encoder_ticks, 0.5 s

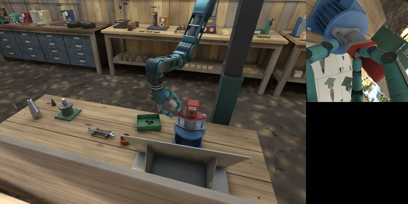R joints -73 31 68 3 -101 -123, 115 417 204, -67 -19 -72, -69 -20 69, 34, tips 0 -46 153, 12 7 153, -13 8 153. Torso joints 833. Base. Camera 3 1066 692, 29 -78 -56, -94 -34 -1
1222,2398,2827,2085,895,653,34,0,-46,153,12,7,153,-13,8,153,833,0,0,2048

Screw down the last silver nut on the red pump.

1254,2220,3112,2097,820,1130,18,0,-45,152,8,5,151,-6,4,149,833,0,0,2048
